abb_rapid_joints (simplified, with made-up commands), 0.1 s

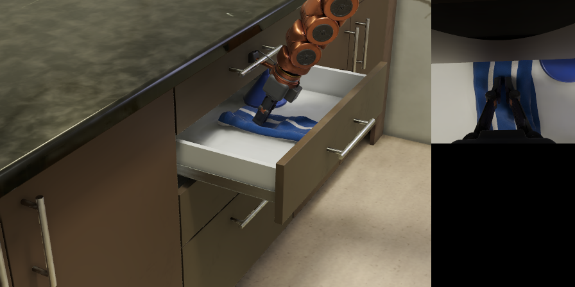R joints -72 26 4 17 -33 3 38, 352 652 22, 24 38 -89, 84 -54 0, 7. Torso joints 515. Camera -1191 815 779, 88 -3 -47, -4 -100 -2
MoveAbsJ [-72.0,26.1,4.3,17.0,-32.9,2.6,37.7], v10, fine, tool0;
g_MoveTo 7.2;
Set_torso [514.7];

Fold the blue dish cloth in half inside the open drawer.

MoveAbsJ [-72.7,26.1,4.6,17.0,-33.7,2.7,38.6], v40, fine, tool0;
g_MoveTo 8.6;
